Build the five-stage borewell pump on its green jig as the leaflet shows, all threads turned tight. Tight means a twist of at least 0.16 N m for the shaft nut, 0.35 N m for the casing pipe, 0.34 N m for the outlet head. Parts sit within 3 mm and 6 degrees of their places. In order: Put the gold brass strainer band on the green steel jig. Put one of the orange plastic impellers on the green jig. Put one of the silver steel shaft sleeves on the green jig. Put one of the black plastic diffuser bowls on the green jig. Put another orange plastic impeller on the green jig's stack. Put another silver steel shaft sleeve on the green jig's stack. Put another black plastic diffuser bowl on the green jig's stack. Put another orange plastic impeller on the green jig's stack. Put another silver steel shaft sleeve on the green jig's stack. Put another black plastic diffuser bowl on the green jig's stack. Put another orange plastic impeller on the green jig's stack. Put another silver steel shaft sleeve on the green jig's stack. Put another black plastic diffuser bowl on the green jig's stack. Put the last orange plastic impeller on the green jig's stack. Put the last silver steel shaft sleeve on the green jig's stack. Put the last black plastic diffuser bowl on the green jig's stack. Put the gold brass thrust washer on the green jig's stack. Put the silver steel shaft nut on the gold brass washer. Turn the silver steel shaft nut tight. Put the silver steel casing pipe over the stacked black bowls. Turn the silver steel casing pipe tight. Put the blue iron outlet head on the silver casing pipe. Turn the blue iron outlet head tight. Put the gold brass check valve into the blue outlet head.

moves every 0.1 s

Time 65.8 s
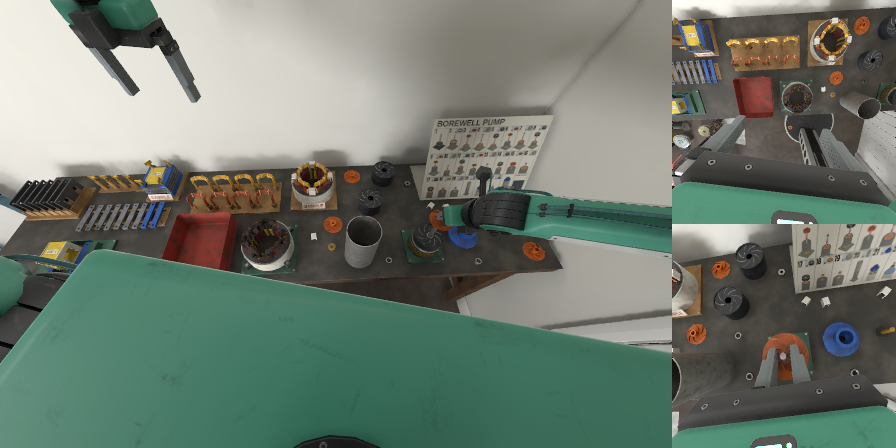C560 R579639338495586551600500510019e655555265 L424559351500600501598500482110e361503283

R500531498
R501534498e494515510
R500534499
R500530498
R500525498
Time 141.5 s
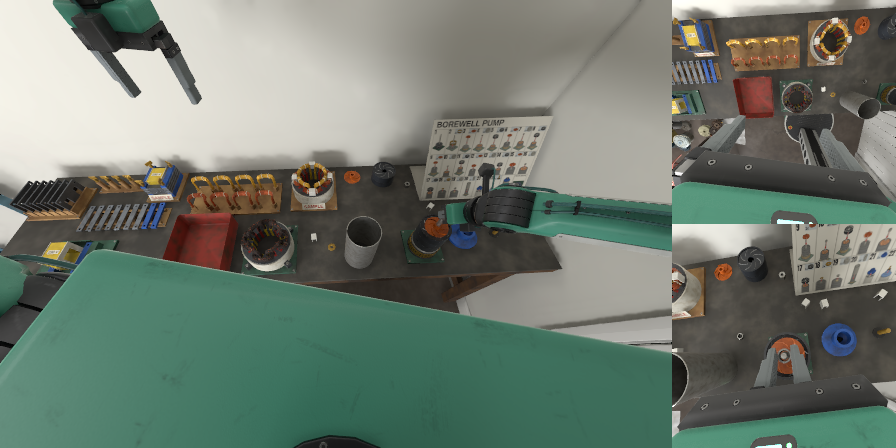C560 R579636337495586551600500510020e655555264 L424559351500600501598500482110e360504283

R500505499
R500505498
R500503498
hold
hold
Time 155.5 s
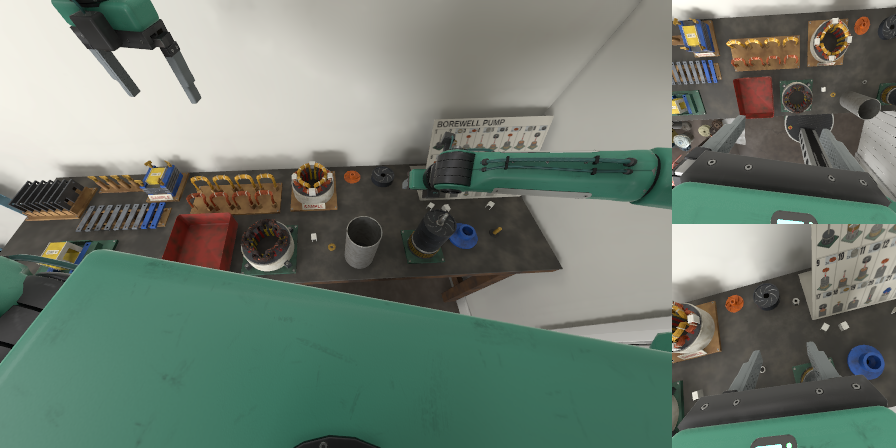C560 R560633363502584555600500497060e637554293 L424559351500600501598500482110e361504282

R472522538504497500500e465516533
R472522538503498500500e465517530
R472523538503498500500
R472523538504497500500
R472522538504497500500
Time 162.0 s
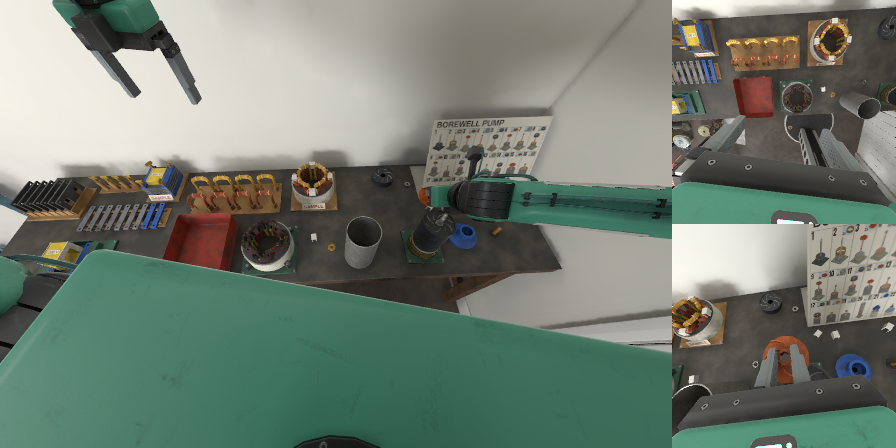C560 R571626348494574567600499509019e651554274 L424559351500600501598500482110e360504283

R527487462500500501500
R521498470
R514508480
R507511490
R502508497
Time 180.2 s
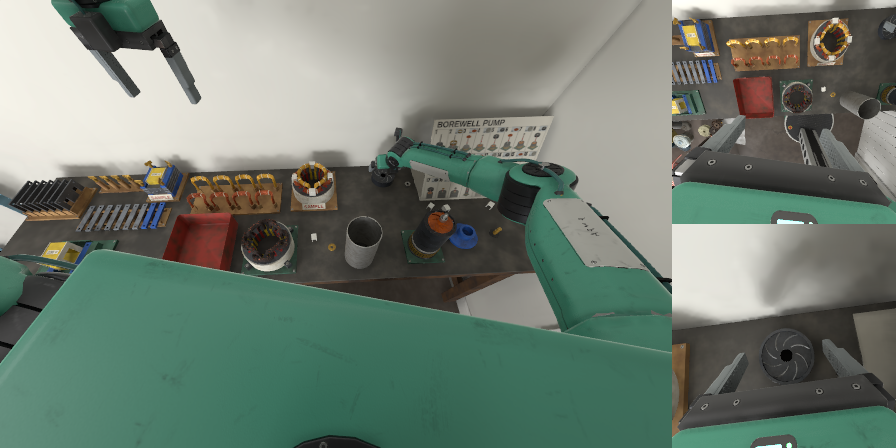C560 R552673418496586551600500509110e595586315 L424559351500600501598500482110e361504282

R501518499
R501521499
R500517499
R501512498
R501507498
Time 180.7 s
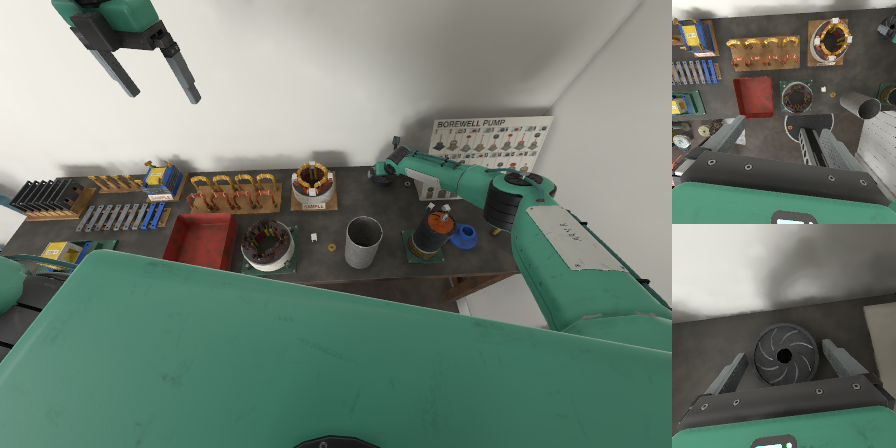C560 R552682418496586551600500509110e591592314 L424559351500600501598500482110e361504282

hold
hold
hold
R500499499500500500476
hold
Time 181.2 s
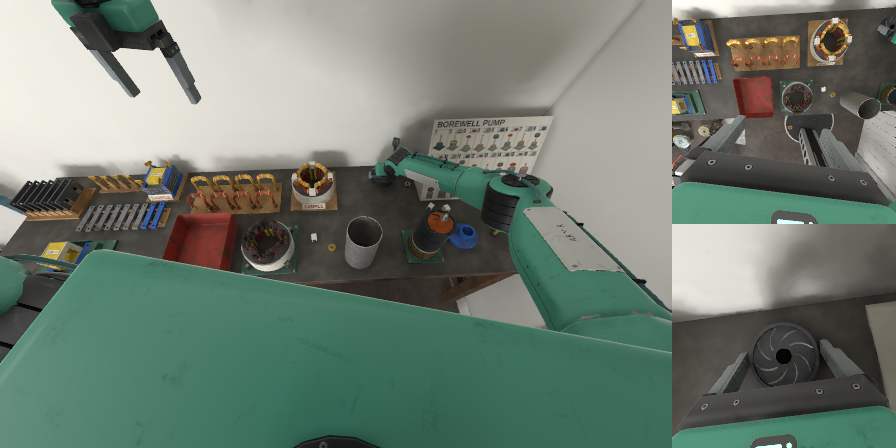C560 R552683418496586551600500509095e590592314 L424559351500600501598500482110e361504282

hold
hold
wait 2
R502486494e509488502
R504472488
R509462478500501500500
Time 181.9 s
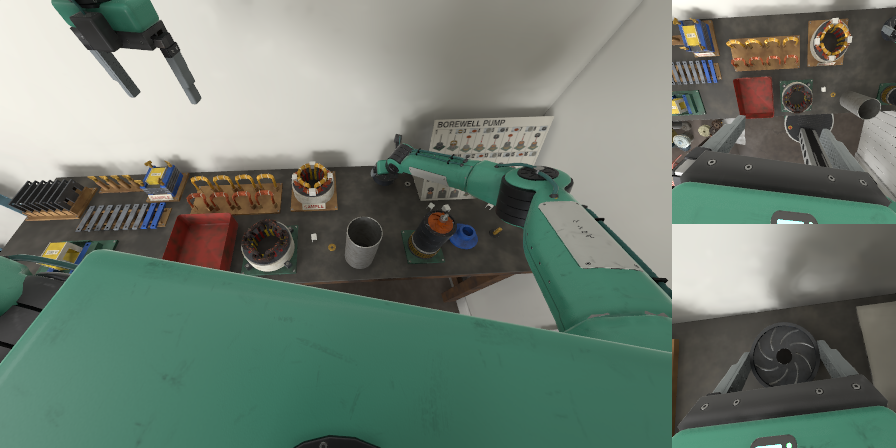C560 R553676415496586551600499509095e595588314 L424559351500600501598500482110e361504282

R512461468500502501500
R514461461500503501500
R515464458499503500500
R515466457499503500500
R515466458500503500500
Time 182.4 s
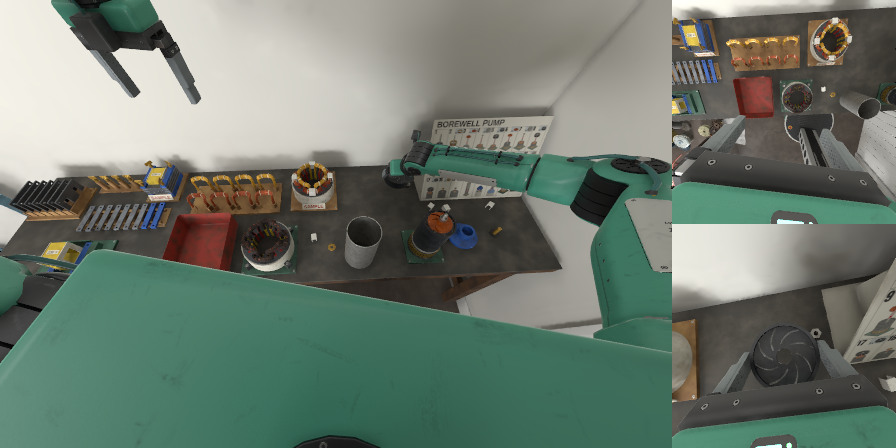C560 R560658395498586552600500504095e619574306 L424559351500600501598500482110e360504282

R514466457500503500500
R515465457
R515465457500503501500
R516466457500503500500
R515466457499503500500e525481475
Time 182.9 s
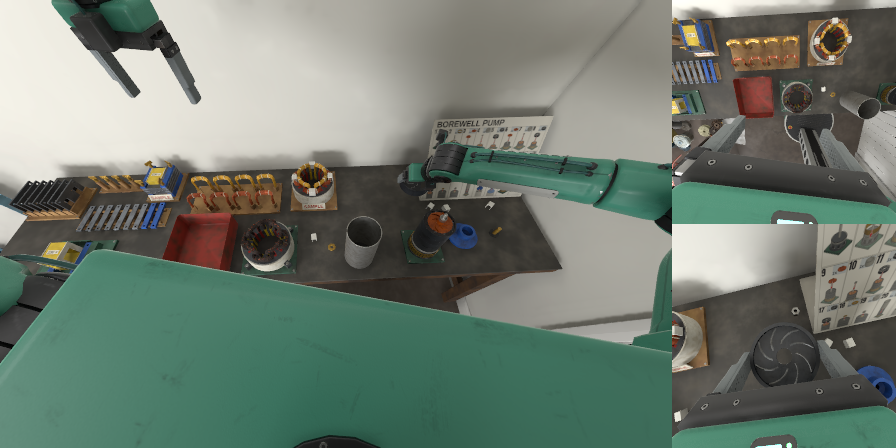C560 R567640373501585552600500499095e636565293 L424559351500600501598500482110e360504282

R515466457499503500500e523481474
R515466457500503500500e524480471
R515466457500503500500
R515467457499503500500
R515468457500503500500
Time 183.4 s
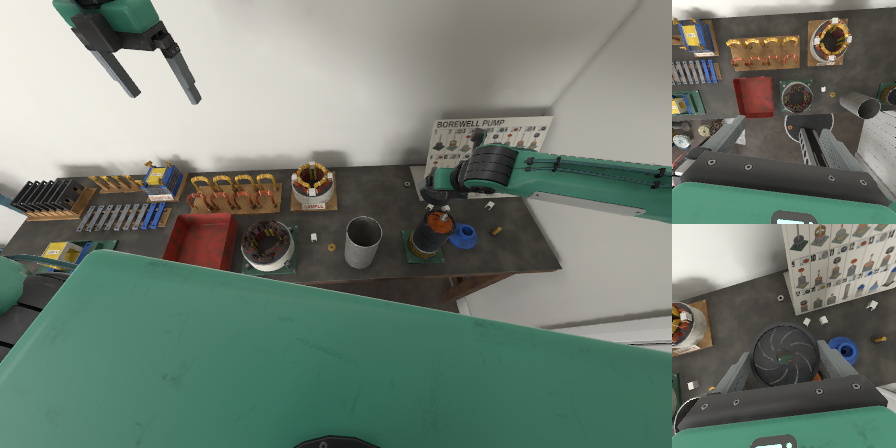C560 R574623351503586552600500494095e649555277 L424559351500600501598500482110e360504282

R515480457500503500500
R514492461
R509508473499502500500
R504519487
R501519496500501500500
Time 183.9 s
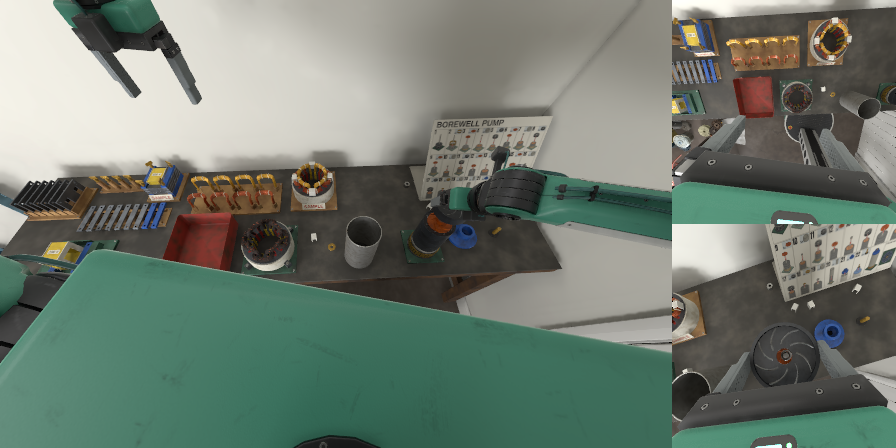C560 R579625337505586551600500490095e655556265 L424559351500600501598500482110e360504283

R500512499
R500504499
R500501498
hold
hold
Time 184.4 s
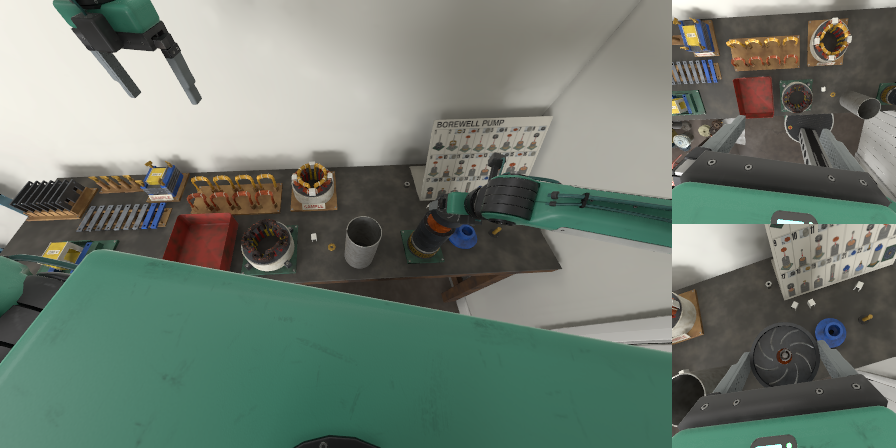C560 R579627337505586551600500490095e655558265 L424559351500600501598500482110e360504283

hold
hold
R499499499
R499499500
hold
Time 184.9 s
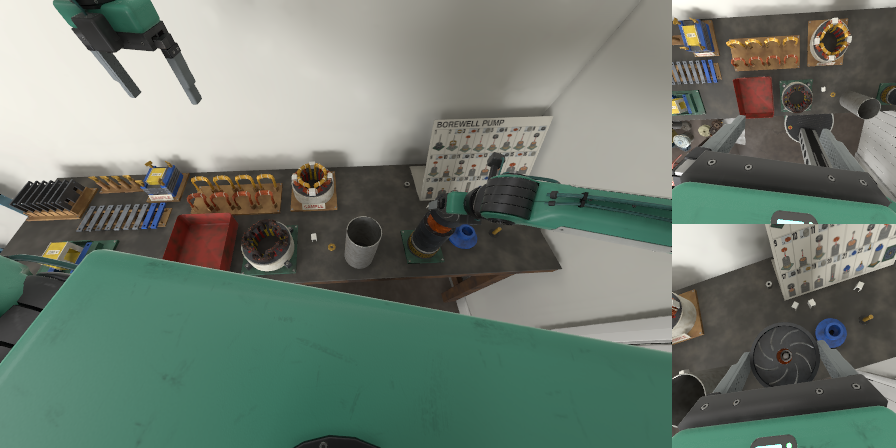C560 R579627338505586551600500490095e655558265 L424559351500600501598500482110e360504283

hold
hold
R499509498
R499518498
R499522498
R500520498
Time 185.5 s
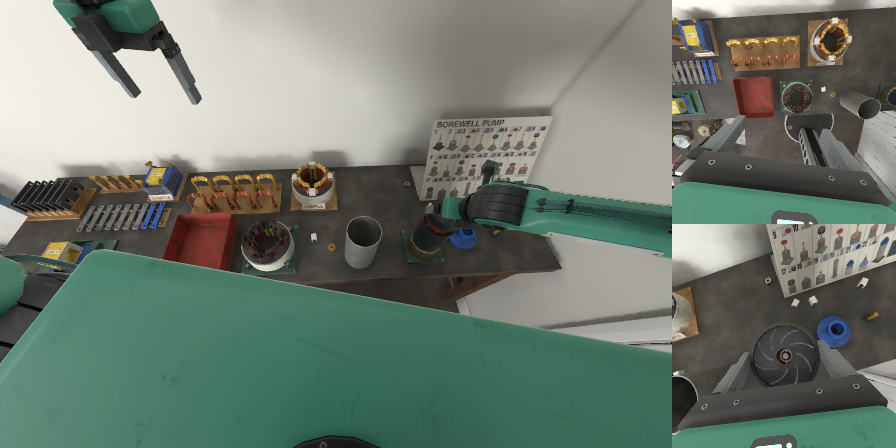C560 R579634337505586551600500490095e654561266 L424559351500600501598500482110e360504283

R500517498
R500513499
R500508499
R500505499e499500503
Re499498503
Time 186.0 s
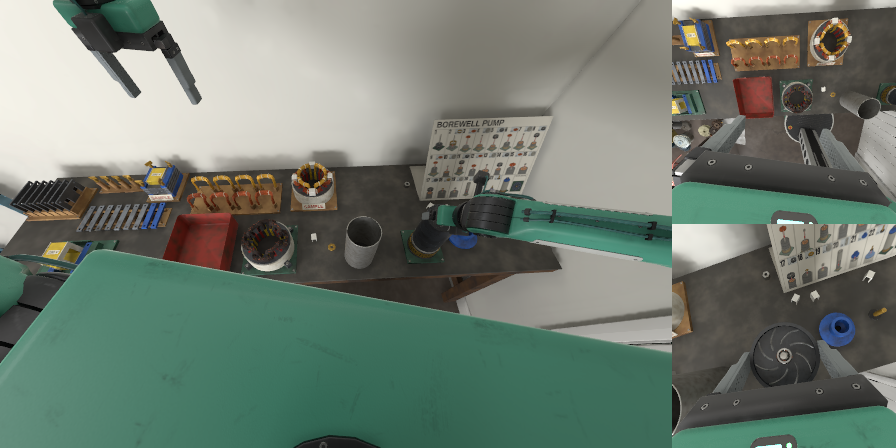C560 R579640337505586551599500490095e654564267 L424559351500600501598500482110e360504283

R500500499
hold
hold
R500500499500500500511
hold
hold
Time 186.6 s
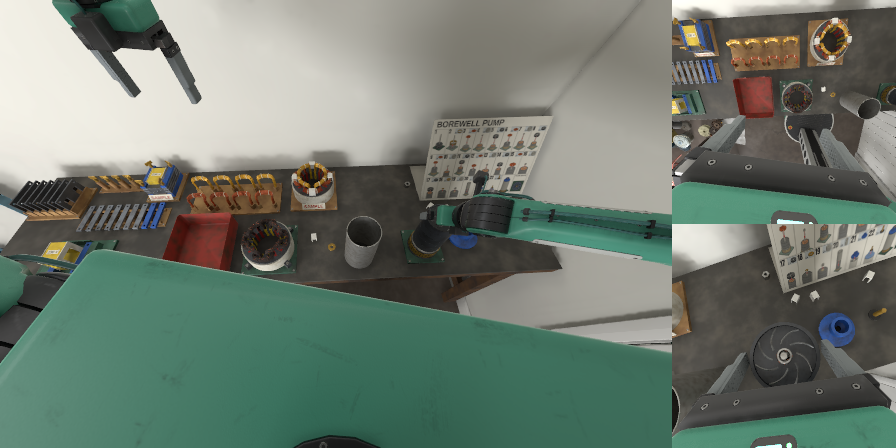C560 R579640337506586551599500490106e653563268 L424559351500600501598500482110e361504283

hold
R500492499
R498479499
R489468499500502500500
R475465499500506500500
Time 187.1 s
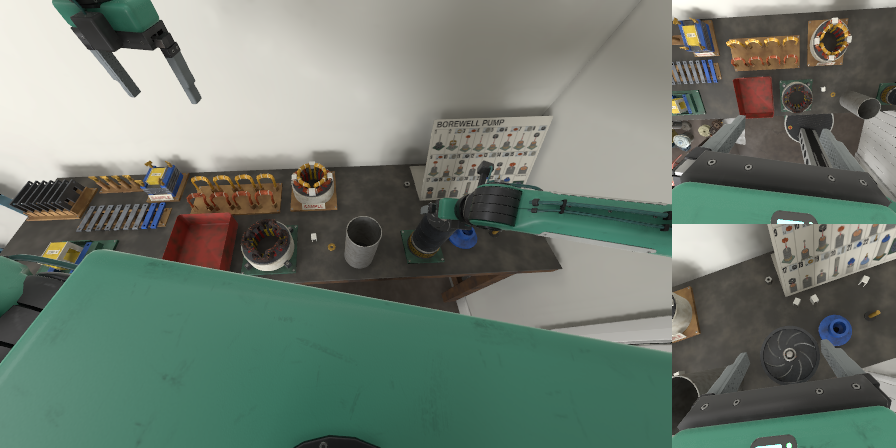C560 R575631337506586551599500488106e653560269 L424559351500600501598500482110e360504283

R461472499500509500500
R451484500500511500500
R447494500500511500500e455504561
R446498499500511500500
R447499498501511499460
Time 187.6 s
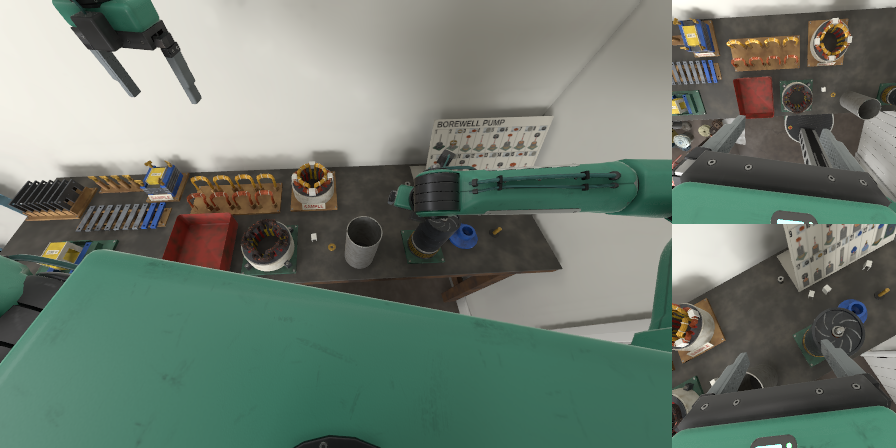C560 R550625337516586549595500469106e634561296 L424559351500600501598500482110e361503282

R447500498501511500460
R447500499500511500460
R447500498500511500467
R447500498500511500500e438503531
R448500499500511501500e434483528
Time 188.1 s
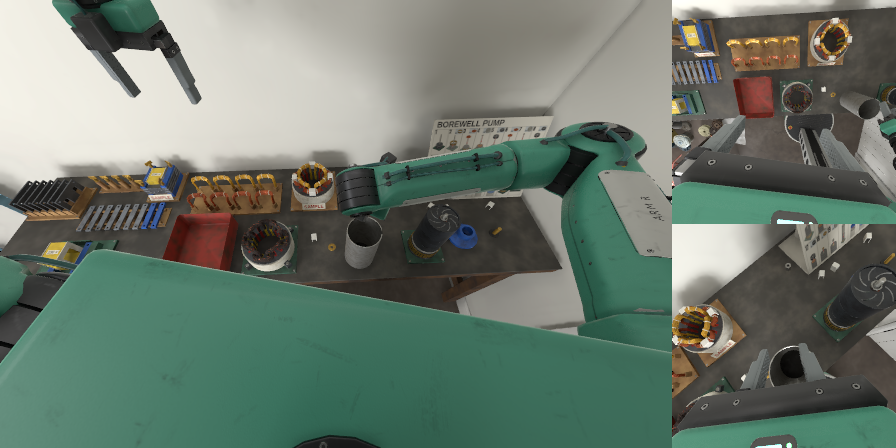C560 R521626337526586544587500450044e602567317 L424560351500600501598500482110e361504282

R448503499501511500500e433478524
R450510498501511500500e432484517
R458522498500511500500e444500510
R469535499500511501500
R482546499500510501500
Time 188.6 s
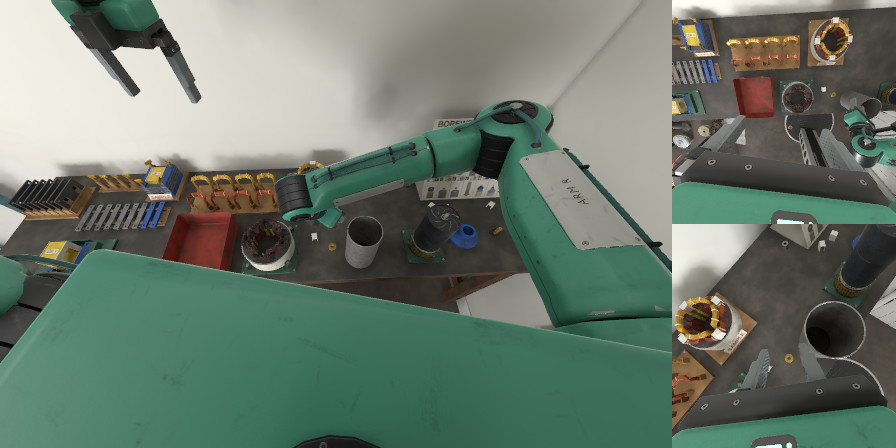C560 R499637337535586538574499433044e571563325 L425559351500600501598500482110e362503282

R493551499501510501500
R500554498500511500500
R501554497500511500500
R501552498500510501500
R501549498501510501500
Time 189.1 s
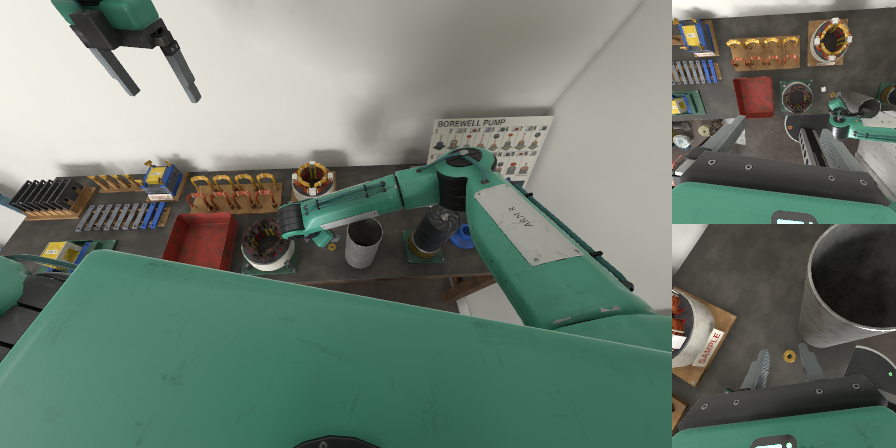C560 R498666337541586530560500420044e563583322 L425559351500600501598500482110e361503282

R501542499501508501500
R501533498500506500500
R501523499500503500500
R501514499
R501507499
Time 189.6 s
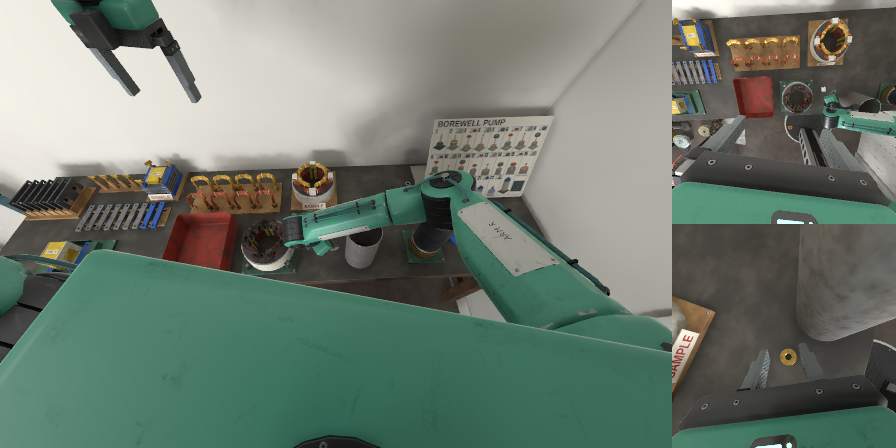C560 R499680337544586527553500415044e559594318 L425559351500600501598500482110e361503282

R500503499
hold
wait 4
R502499499
hold
hold
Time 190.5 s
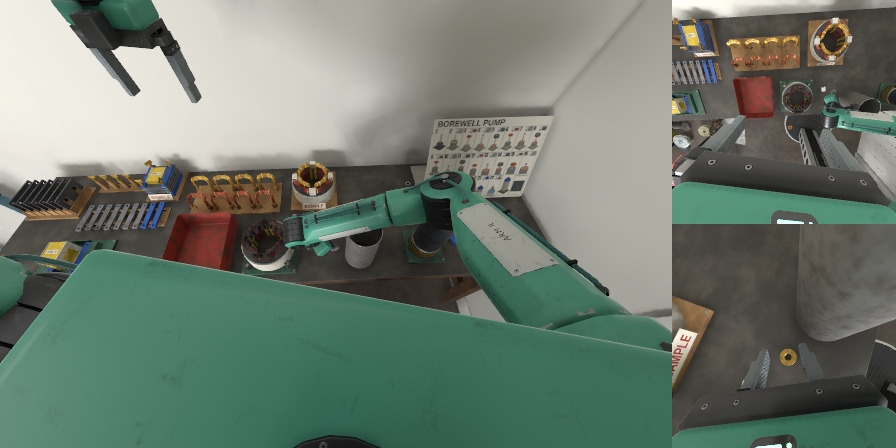C560 R499680337544586527553500415044e559594318 L425559351500600501598500482110e361503282

hold
R501500498
R502502497
R502504497
R502504497
R502505497
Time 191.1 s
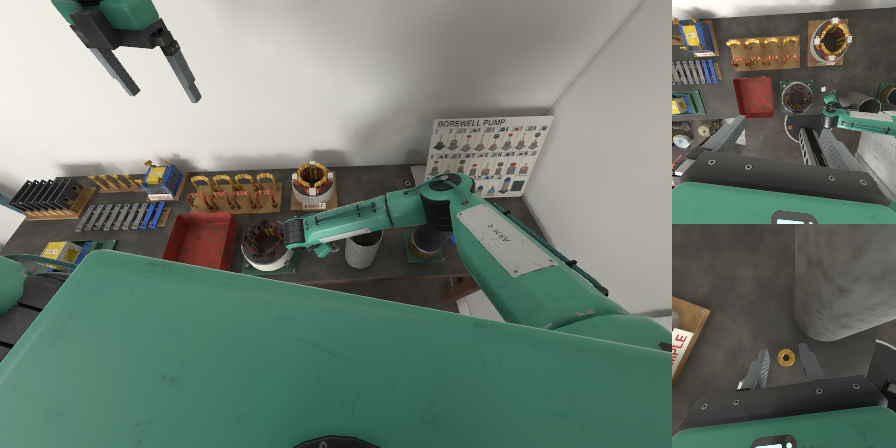C560 R499682336544586527553500415044e559595317 L425559351500600501598500482110e361503282

R502505498
R502505499
R501504499
R500505499
R500505499
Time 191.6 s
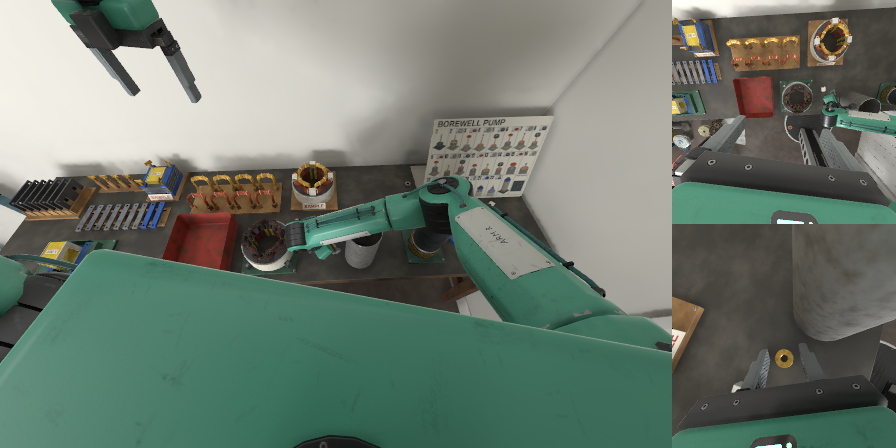C560 R499685336544586527553500415044e559597316 L425559351500600501598500482110e361503282

R501505499
R501505499
R501499499
hold
hold
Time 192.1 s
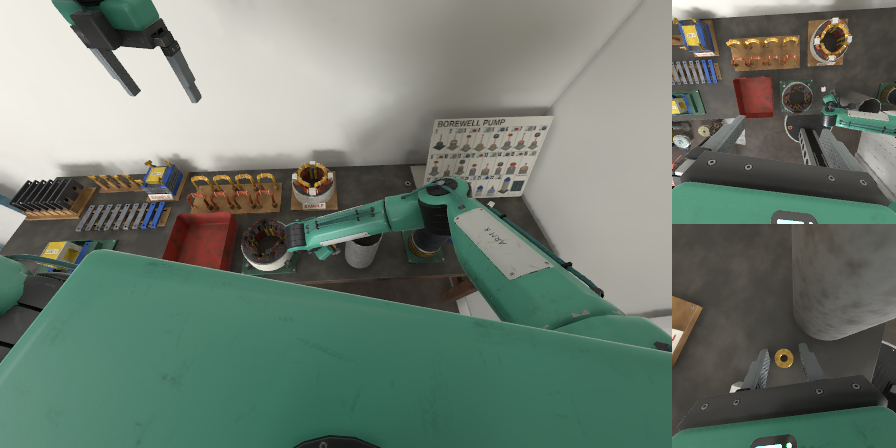C560 R499686336544586528553500415044e559598316 L425559351500600501598500482110e361503283

hold
hold
hold
R501499499500500500474
hold
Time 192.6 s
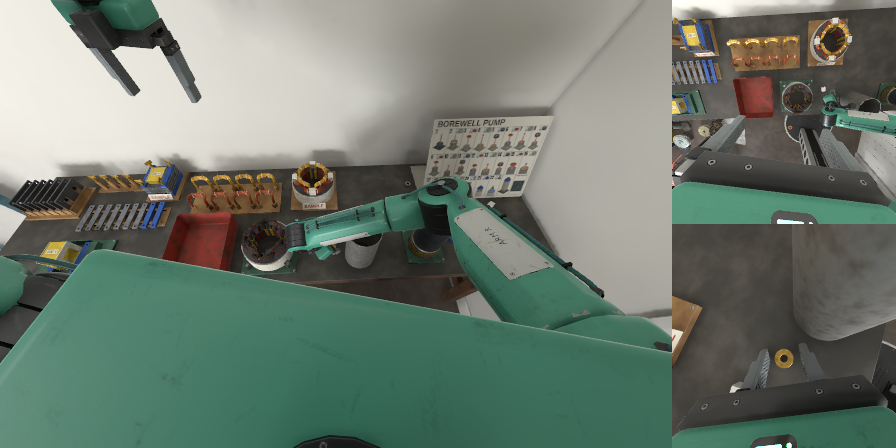C560 R500686336544586527553500415036e559598316 L425559351500600501598500482110e361503282

hold
hold
hold
hold
R500485499
R500469499
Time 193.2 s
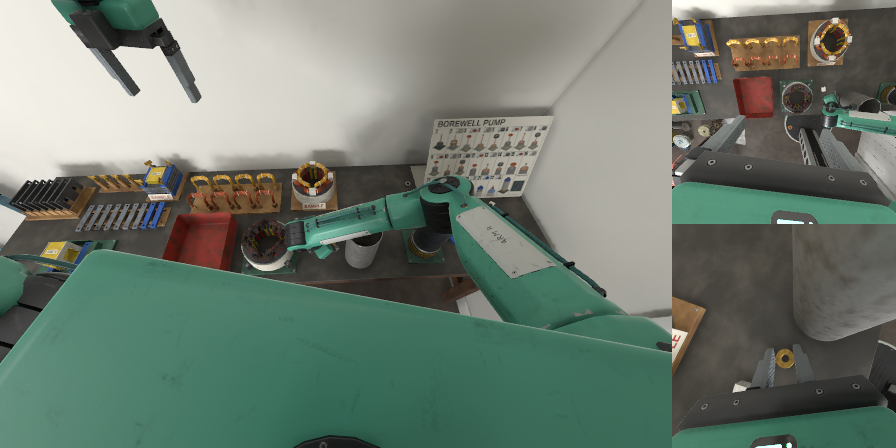C560 R499682336544586527554500416027e559597317 L425559351500600501598500482110e361503282

R501456499500495500500
R501449499500490500500
R501444500500487500500e512462513
R500443500500487500500
R500445500500487500500
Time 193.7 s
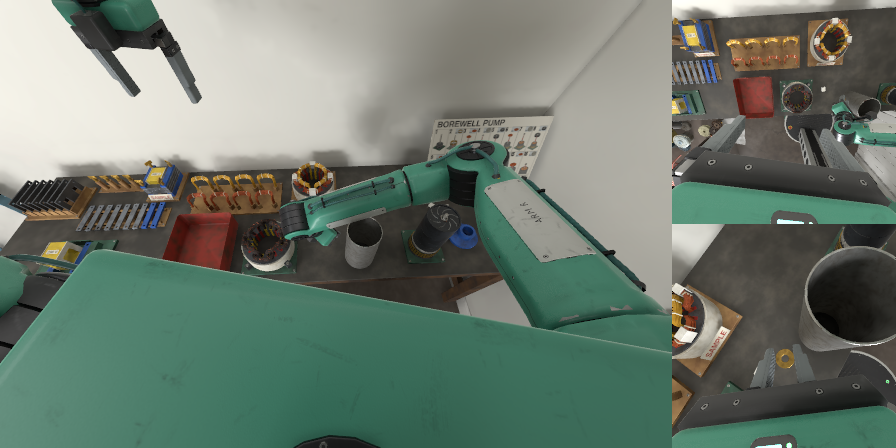C560 R499655336537586536569500428027e566580323 L425559351500600501598500482110e361503282

R501445500500487500500
R504445500500487499500
R510447500500487499500
R522454500500487500500
R535464500500487500500
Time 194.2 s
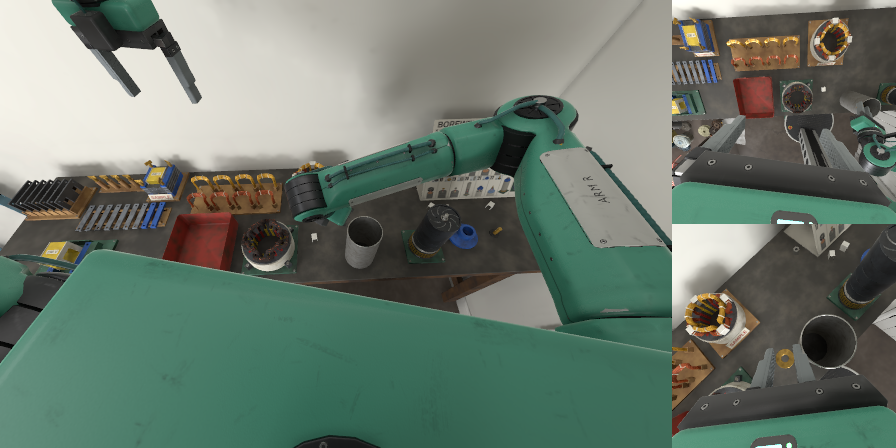C560 R506628336527586544585500447027e578561325 L425559351500600501598500482110e362503282

R546476500500487500500
R552488500499487500500
R554495500499487500500
R553497500500487500500e563485472
R554498500500487500500e561485466
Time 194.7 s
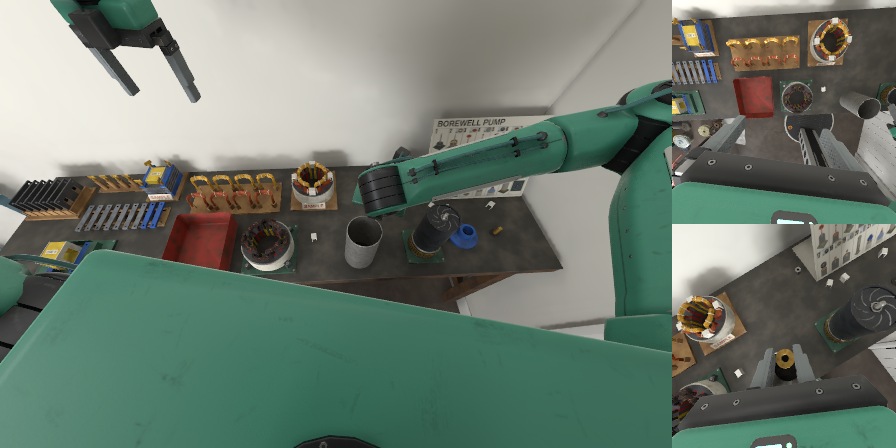C560 R532622337516586549595500469027e609550315 L424558351500600501598500482110e361503282

R553497500500487500500
R554497500500487500500
R554498499500487500500
R554498500500487500500
R553499500500487500500
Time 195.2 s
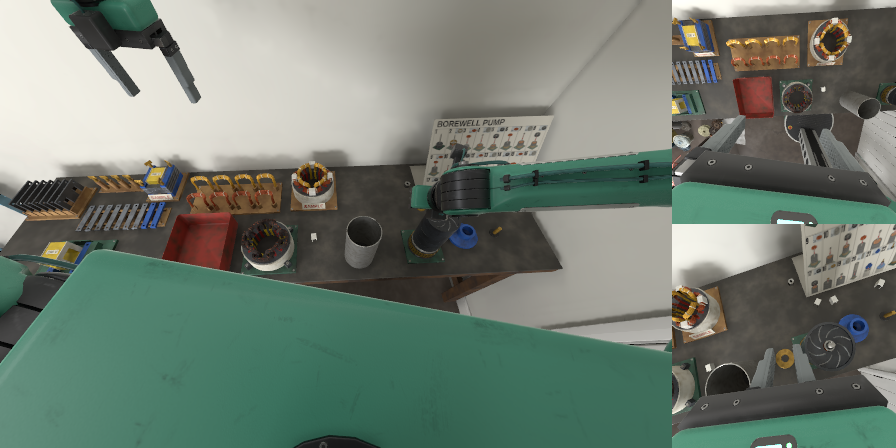C560 R560622338504586551600500493027e640546289 L424559351500600501598500482110e360504282

R551502500500488500500
R545506499500489500500
R534512499500491500500
R522516500500494500500
R510515500
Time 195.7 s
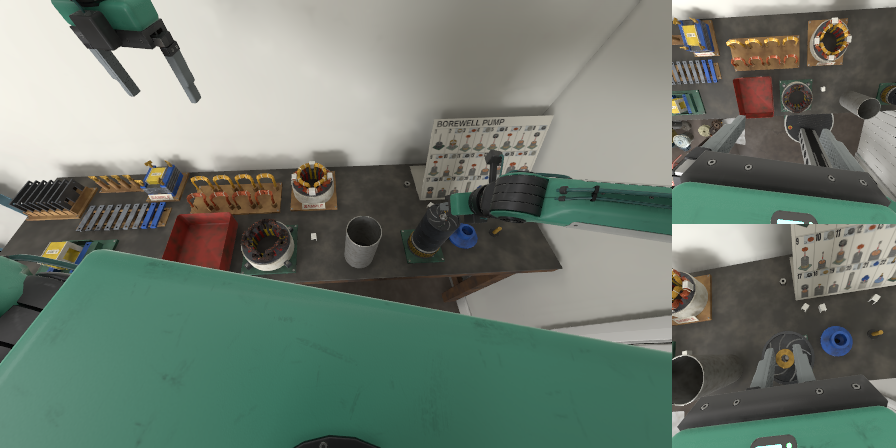C560 R578628338495586551600500509027e655548265 L424559351500600501598500482110e360503283

R503511500500499499500
R500506499
hold
hold
hold
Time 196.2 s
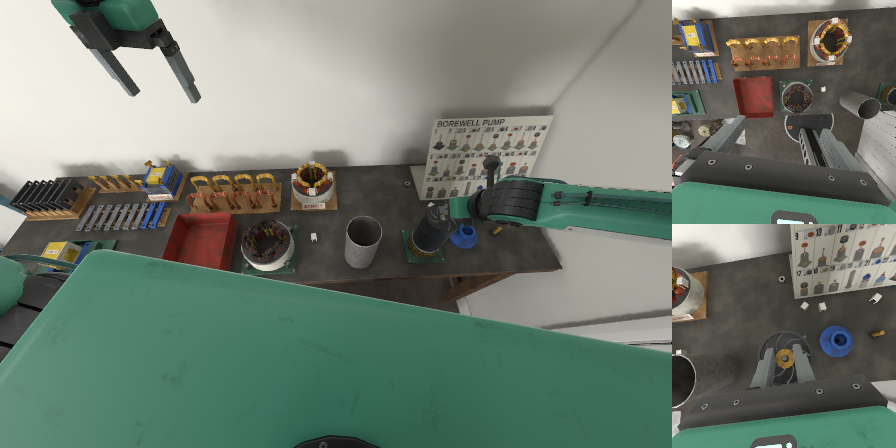C560 R579630338496586551600500509027e655549265 L424559351500600501598500482110e360503283

hold
hold
R499499499
hold
R499499499
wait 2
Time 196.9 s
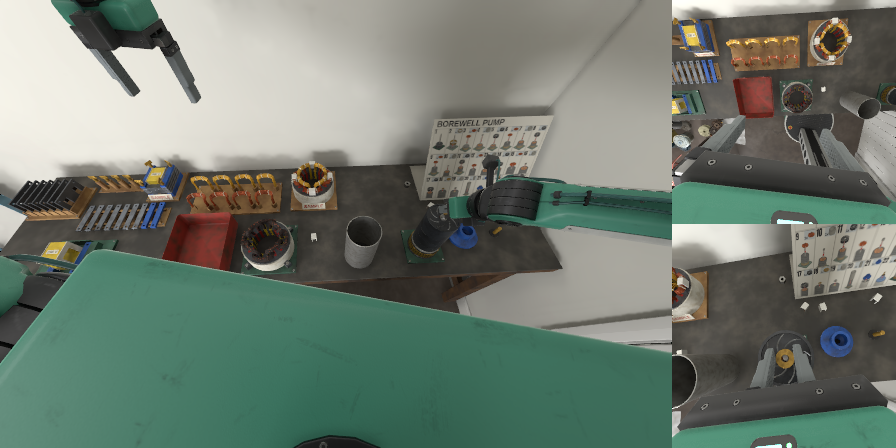C560 R578630338496586551600500509027e655549265 L424559351500600501598500482110e361503283

hold
R500500499
R500502499
R500504499
R500505499
R500506499
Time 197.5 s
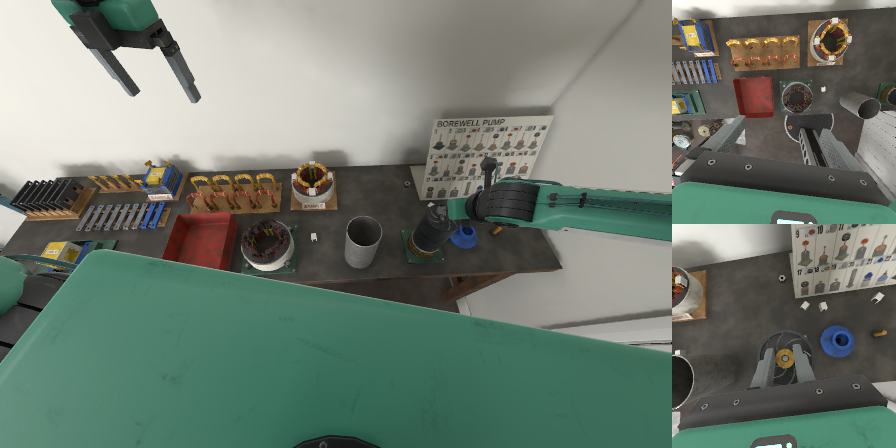C560 R578632338496586551600500509027e655550265 L424559351500600501598500482110e361503283

R500506499
R500505498e499500503
R500505498e499500503
R500504499e500501502
R500505499e499502503
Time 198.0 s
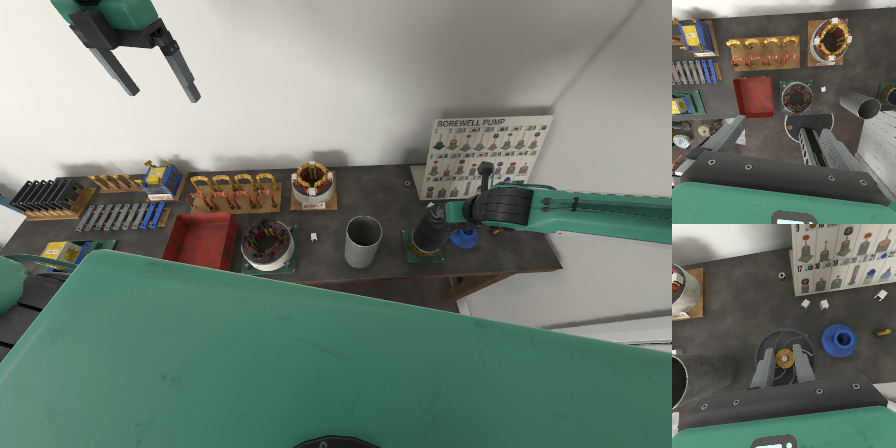C560 R578635338496586551600500509027e654551266 L424559351500600501598500482110e361503283

R500505499
R500505499
R500499499
hold
hold
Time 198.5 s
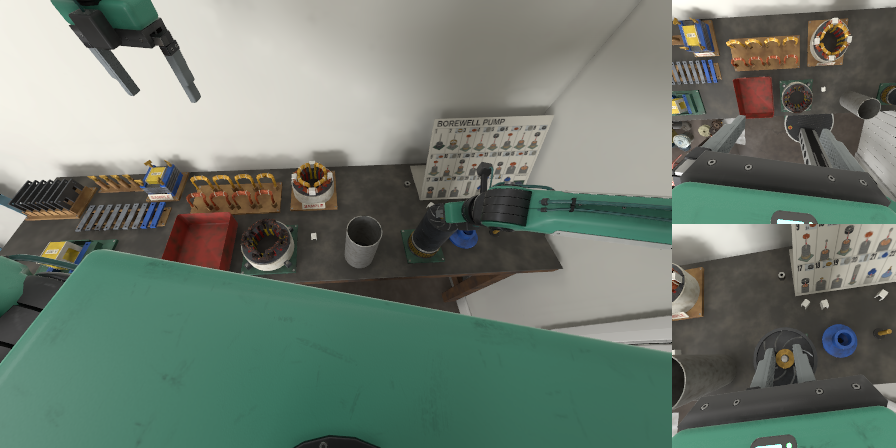C560 R578636338496586551600500509027e654551267 L424559351500600501598500482110e361503283

hold
hold
hold
R500499499500500500511
hold
hold
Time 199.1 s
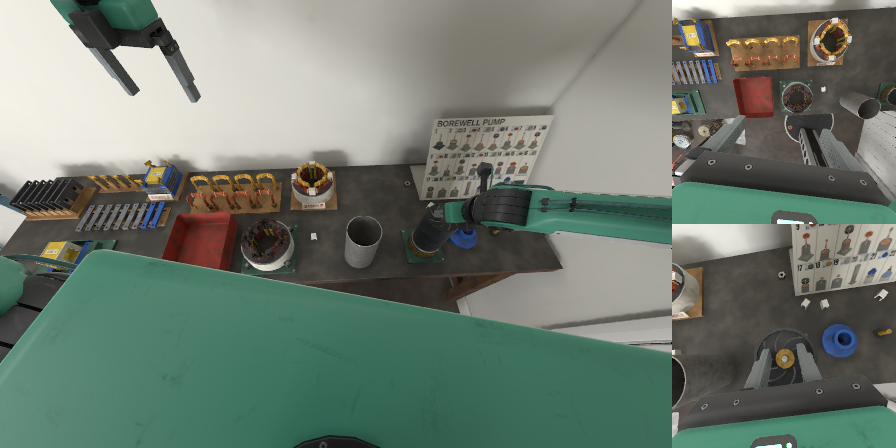C560 R578636338496586551600500509038e654551267 L424559351500600501598500482110e361503283

hold
R500497500500500500504
R500489506
R500483516500501500500
R499488532500504500500
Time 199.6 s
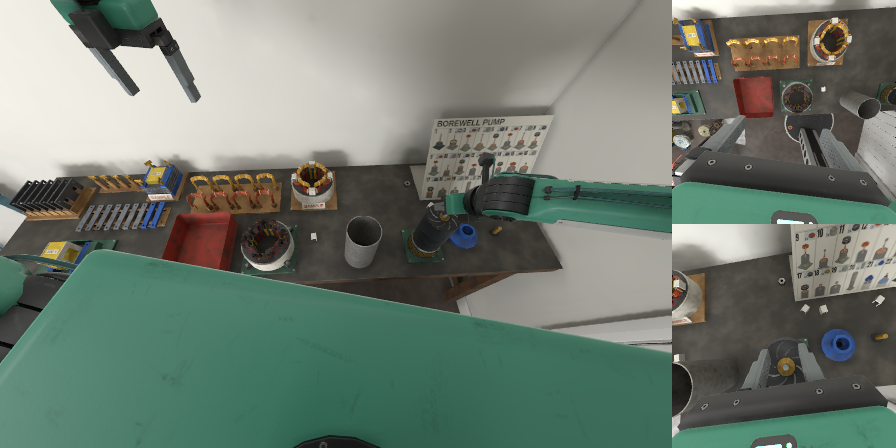C560 R578631343496586551600500508042e653549268 L424559351500600501598500482110e360503283

R498498545500508500500
R498505552500510500500
R499509552501511500500
R499510550501511500500e473506538
R499509549501511500500e471506537
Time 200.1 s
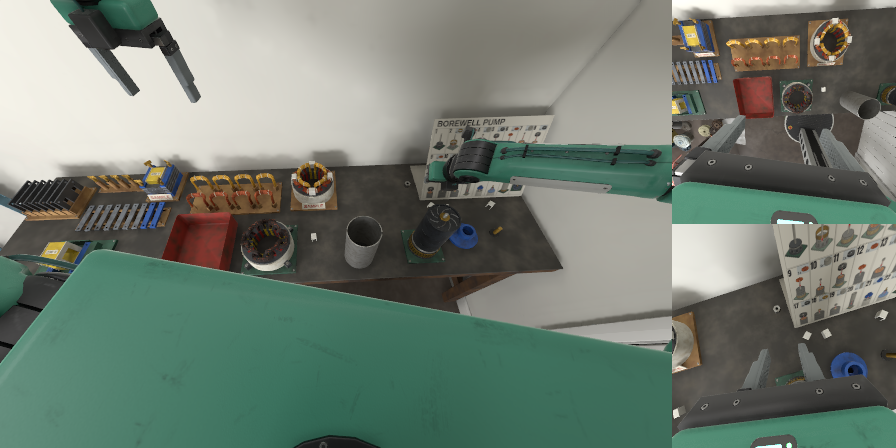C560 R578635370505586551599500490042e642550287 L424559351500600501598500482110e361503282

R499509549501511500500e470507535
R499510550501510500500
R499511551500510500500
R499514548500511499500
R499521544501511499500
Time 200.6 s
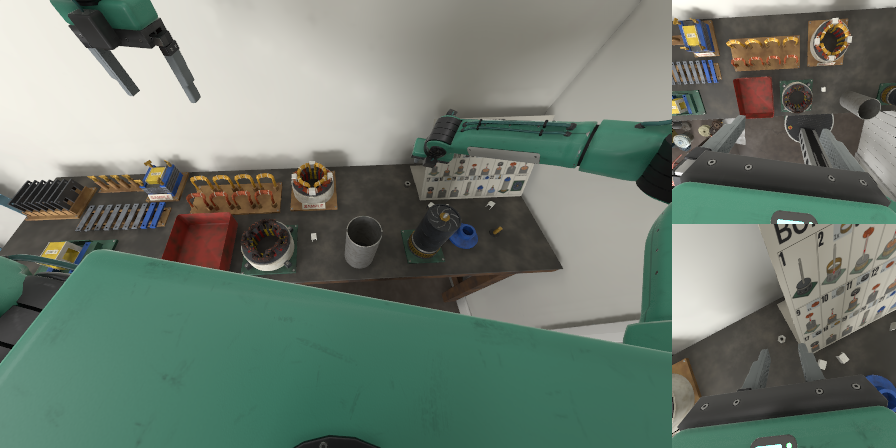C560 R577642397515586549596500470042e626555304 L424559351500600501598500482110e361503282

R500530538501511500500
R501540526501511500500
R501546515501510500500e467532516
R501548506501509500500
R501543500501508500500
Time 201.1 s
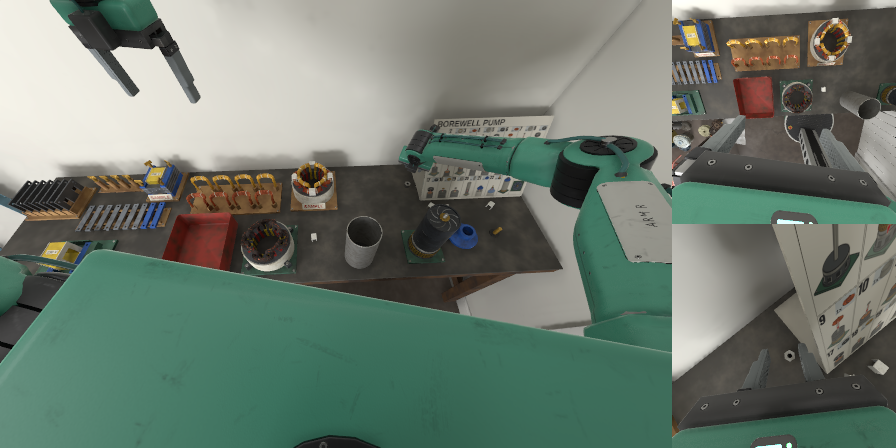C560 R577664408524586545589500453042e609570313 L424559351500600501598500482110e361503282

R502536497501506499500
R502528498500504499500
R501517498500502500500
R501509498
R501503499
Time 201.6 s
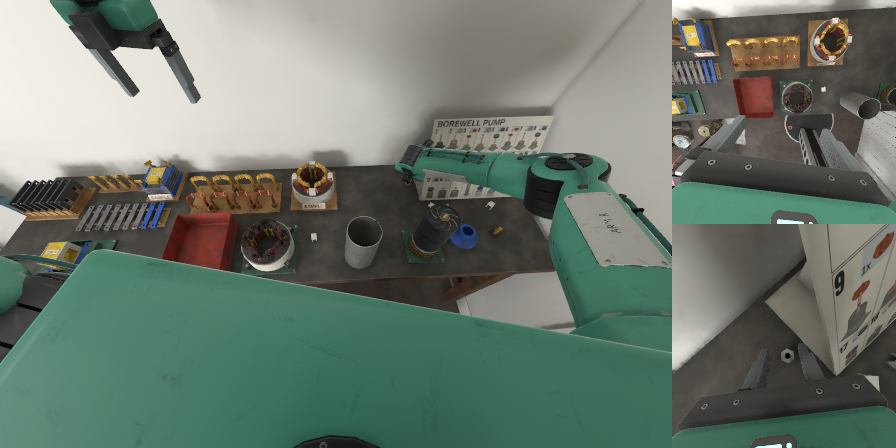C560 R577675408526586544586500449042e603580314 L424559351500600501598500482110e361504282

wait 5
R501499498
hold
R501499498
hold
hold
R501508498
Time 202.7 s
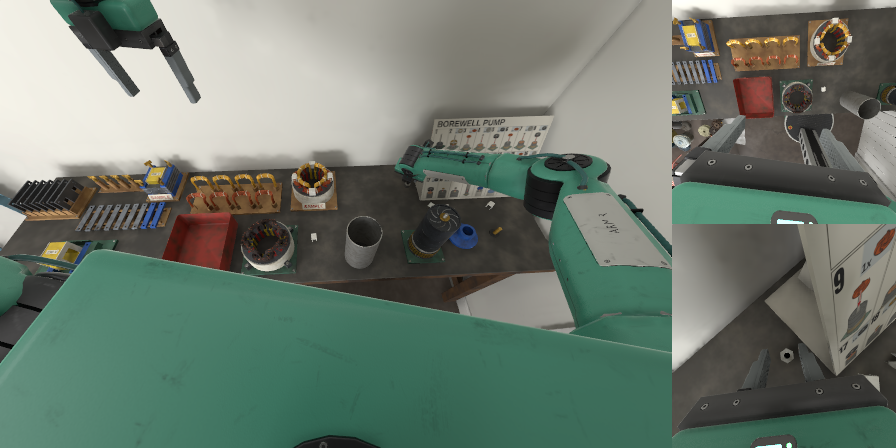C560 R577676408526586544586500449042e603580314 L424559351500600501598500482110e361504282

R502517498
R502520498
R502516499
R501511498
R500506498
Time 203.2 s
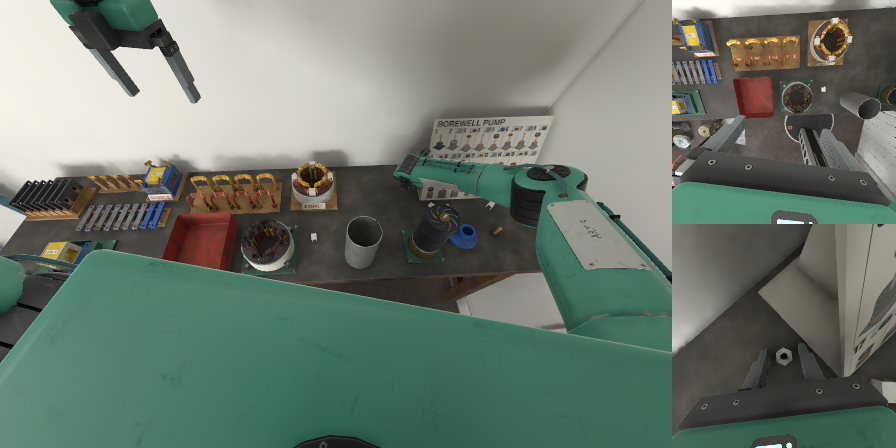C560 R578684407526586544586500449042e600586313 L424559351500600501598500482110e361504282

R500502498 L501499498
hold
R501499499
R501499499500500500469
hold
hold
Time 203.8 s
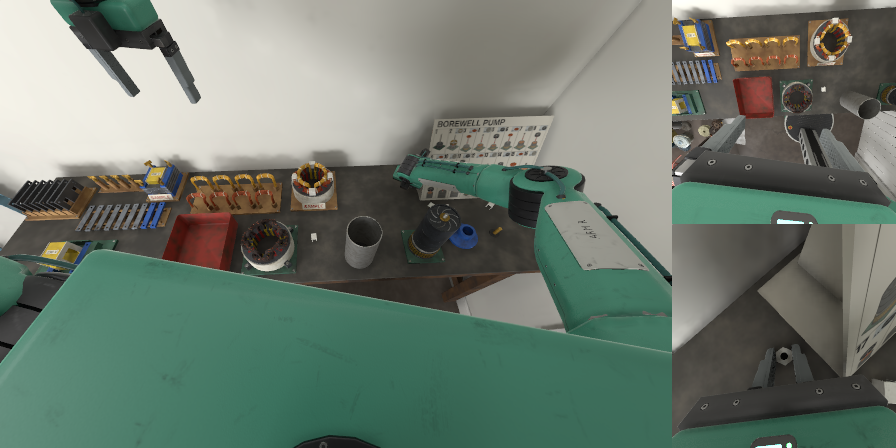C560 R578685407526586544586500449022e599586313 L424559351500600501598500482110e361504282

hold
hold
hold
R501486495e506489502
R501472490
R502461480500496500500
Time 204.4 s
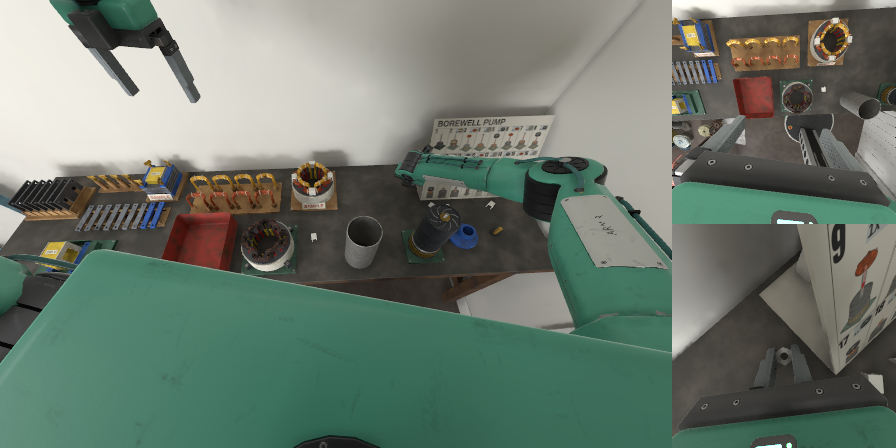C560 R578677404526586544586500449021e603581313 L424559351500600501598500482110e361503282

R502460469500492500500
R502459462500490501500
R502461460500490501500
R502463459499490500500e534470480
R501463458499489500500e532470478
